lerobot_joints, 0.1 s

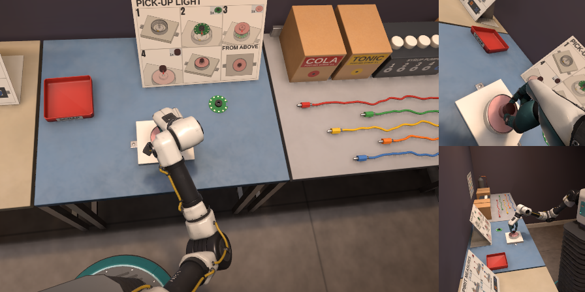R joints 17 36 107 41 -82 -1, 504 -369 77, 0 0 -100, 97 22 0, 11, tips 15 29 124, 15 64 125, 7 45 63, -10 42 56, -22 42 51. Torso joints 365. Base. Camera 82 -281 1075, 31 -22 -92, -33 -94 12
{"j1.pos": 17.0, "j2.pos": 36.4, "j3.pos": 107.3, "j4.pos": 41.4, "j5.pos": -81.9, "j6.pos": -1.3, "grip.pos": 12, "thumb_x.pos": 14.5, "thumb_y.pos": 28.5, "thumb_z.pos": 123.8, "index_x.pos": 15.3, "index_y.pos": 64.5, "index_z.pos": 125.4, "middle_x.pos": 6.9, "middle_y.pos": 44.7, "middle_z.pos": 62.5, "ring_x.pos": -10.3, "ring_y.pos": 42.1, "ring_z.pos": 56.0, "little_x.pos": -22.0, "little_y.pos": 42.0, "little_z.pos": 50.6, "t1.pos": 365.3, "forward.pos": 0.0, "left.pos": 0.0, "turn_left.pos": 0.0}

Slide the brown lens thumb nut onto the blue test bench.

{"j1.pos": 17.1, "j2.pos": 37.7, "j3.pos": 106.9, "j4.pos": 44.3, "j5.pos": -81.4, "j6.pos": -2.8, "grip.pos": 0, "thumb_x.pos": 16.3, "thumb_y.pos": 40.3, "thumb_z.pos": 120.6, "index_x.pos": 17.5, "index_y.pos": 50.6, "index_z.pos": 121.4, "middle_x.pos": 6.9, "middle_y.pos": 44.7, "middle_z.pos": 62.3, "ring_x.pos": -10.1, "ring_y.pos": 42.0, "ring_z.pos": 56.3, "little_x.pos": -21.6, "little_y.pos": 42.0, "little_z.pos": 50.4, "t1.pos": 365.3, "forward.pos": -0.1, "left.pos": 0.0, "turn_left.pos": 0.0}
